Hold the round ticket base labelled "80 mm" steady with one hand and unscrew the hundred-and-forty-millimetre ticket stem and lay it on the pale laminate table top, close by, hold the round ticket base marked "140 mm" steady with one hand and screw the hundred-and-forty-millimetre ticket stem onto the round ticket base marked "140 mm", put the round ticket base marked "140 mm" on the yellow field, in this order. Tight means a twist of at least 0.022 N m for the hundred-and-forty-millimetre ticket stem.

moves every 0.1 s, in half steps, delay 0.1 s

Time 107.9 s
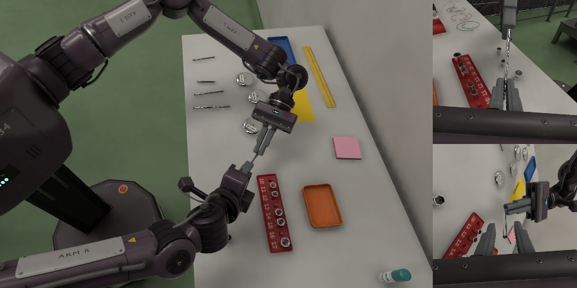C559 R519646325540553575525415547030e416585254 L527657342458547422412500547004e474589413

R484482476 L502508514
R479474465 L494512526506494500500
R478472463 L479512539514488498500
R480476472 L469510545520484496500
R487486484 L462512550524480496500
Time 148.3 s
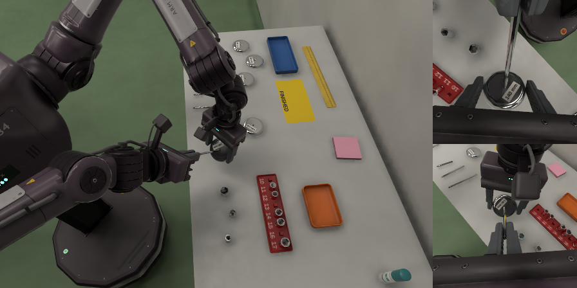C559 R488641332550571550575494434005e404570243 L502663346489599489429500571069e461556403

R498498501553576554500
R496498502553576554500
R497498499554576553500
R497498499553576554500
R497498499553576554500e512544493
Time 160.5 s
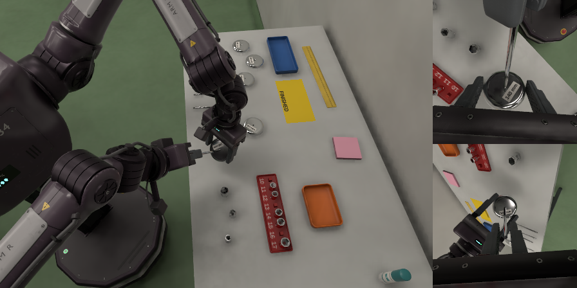C559 R488641333550571550424564486016e410595237 L502663346489599489430500571069e461556404

R496498500447424444500
R496498500449424445500
R497498499447424446500e492454508
R497498499447424444500
R496498500449424443500
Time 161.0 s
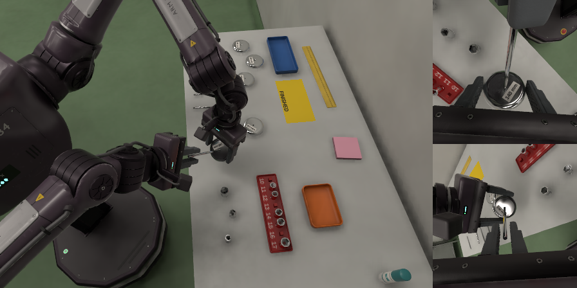C559 R488641333550571550498559419016e407582239 L502663346489599489430500571069e461556404

R496498500447424446500e490452517
R497496499447426444500
R498498501447424444500
R496498500447424446500
R497498499449424445500
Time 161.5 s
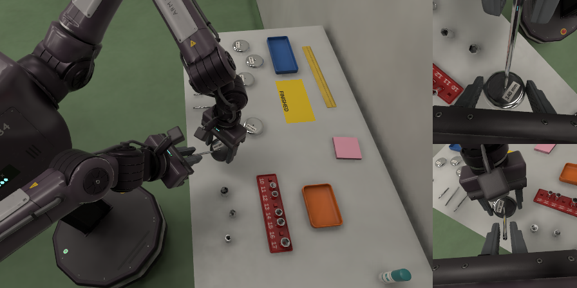C559 R488641333550571550573496432016e404569244 L502663347489599489430500571069e461556404

R496498500449424445500e489456531
R496498500447424444500
R497498499447426444500
R497498499447426446500
R497498499447424446500
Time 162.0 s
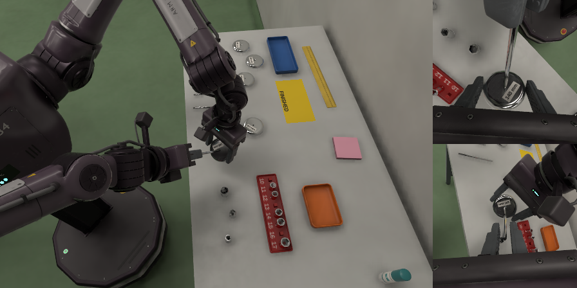C559 R488641333550571550577437510016e401558253 L502663347489599489430500571069e461556404

R496498500447424444500
R496498500449424443500
R497498499451430449500
R497498499470456469500
hold
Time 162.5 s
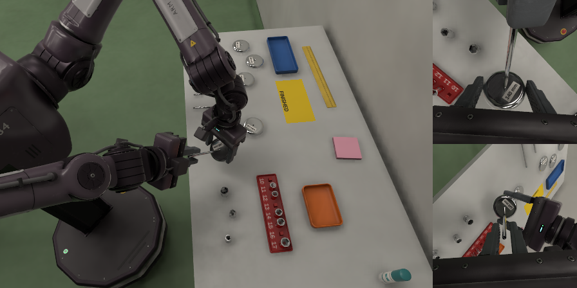C559 R488641333550570550512437577016e398551263 L502663346489599489430500571069e461556404

R497498499499498498500
hold
hold
R495500498500502500500
R493500499500502500484
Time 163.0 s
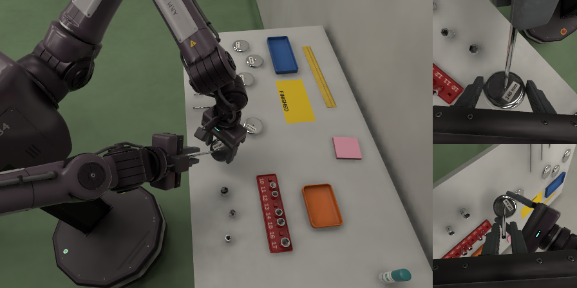C559 R488641333550570550509438578016e398551263 L502663346489599489430500571069e461556404

R495498498
hold
hold
hold
hold
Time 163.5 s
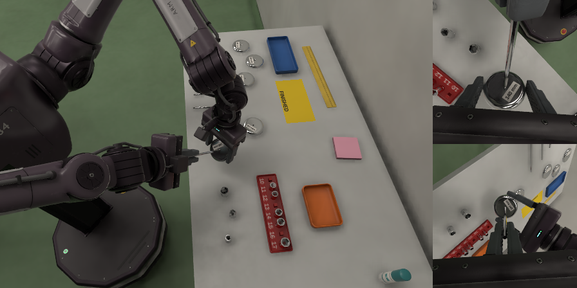C559 R488641332551570550509438578005e398551263 L502663346489599489430500571069e461556404

R496500500503506503500
R496500500522532521500e508512488
R497498499542560543500
R497498499553574554500
R497498499554576553500
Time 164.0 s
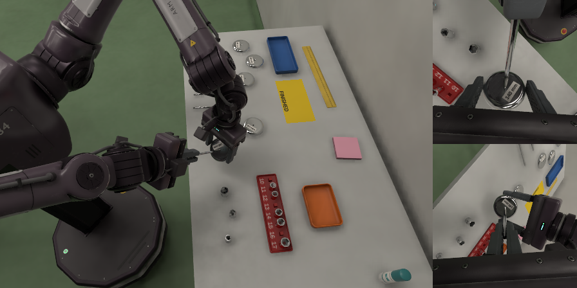C559 R488641333551570550545429554005e399555256 L502663347489599488430500571069e461556404

R497500499553576554500
R496500500553574554500
R496498500555574555500e515540468 L498496501500498500500
R497498499555576555500
R496498500553574554500
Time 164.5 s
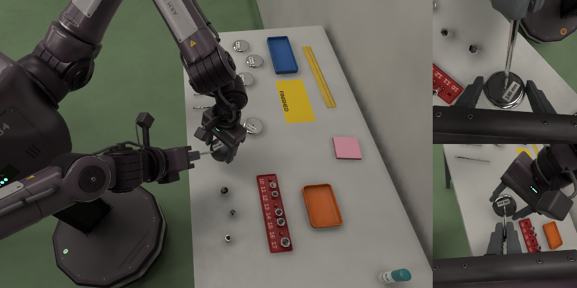C559 R488641332551570550586460469005e403565246 L502663346489599489429500571069e461556404

R496498500553574554500
R496498500554576553500
R497498499554576553500
R498498501554576553500e513544484 L496498500
R498498501553576554500
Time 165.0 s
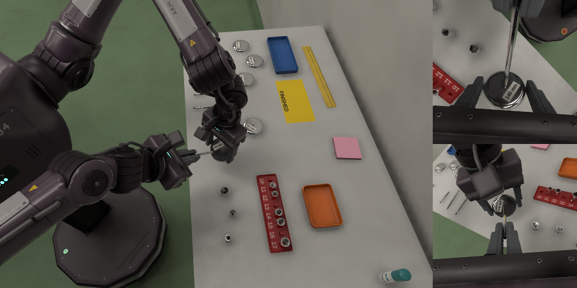C559 R488641332550570550543530415005e406578239 L502663346489599488430501571069e461556404

R498498501553576554500
R497498499554576553500
R497498499554576553500
R497498499553576554500
R497498499553576554500e509542501
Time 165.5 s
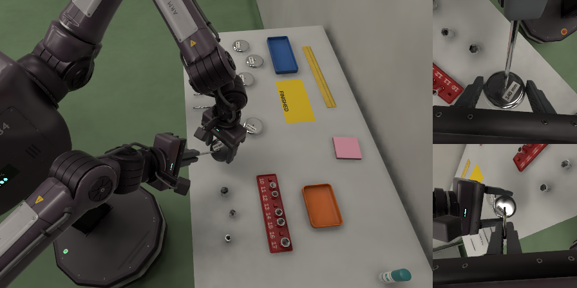C559 R488641332551570550458571443005e409592237 L502663346489599489429500571069e461556404

R496498500553576554500
R496498500553574554500
R497498499553574556500
R497498499555576555500
R496500500554576553500e505542507
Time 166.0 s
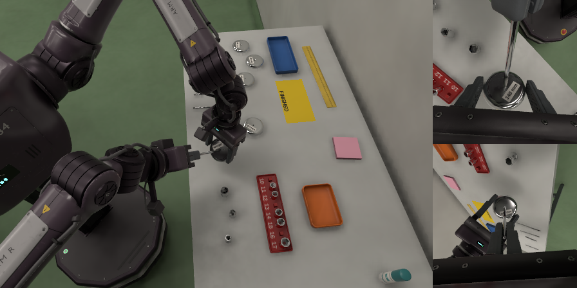C559 R488641332551570550414543527005e411605237 L502663346489599489429500570069e461556404

R496498502554574553500
R496496502553574554500
R497496499553576554500
R497500499554576553500
R497500499554576553500
